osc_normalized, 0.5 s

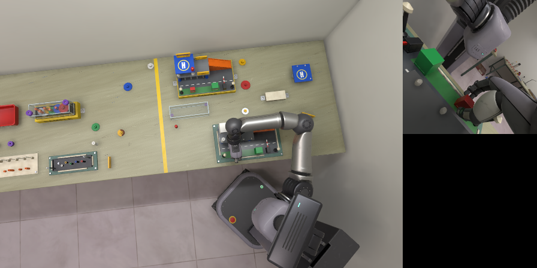R 363 -111 43, -4 0 -100, -78 62 3, 25, tips 12 20 104, 19 58 105, 4 58 105, -8 34 52. Base. Camera 402 83 1319, 11 -12 -99, -73 -68 0

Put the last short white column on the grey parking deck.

[0.106, 0.070, 0.334, -0.009, -0.010, -0.136, 0.35, 0.000, 0.000, 0.000, 0.000, 0.000, 0.000, 0.008, 0.001, 0.000, 0.000, 0.000, 0.007, 0.000, 0.000, 0.000]
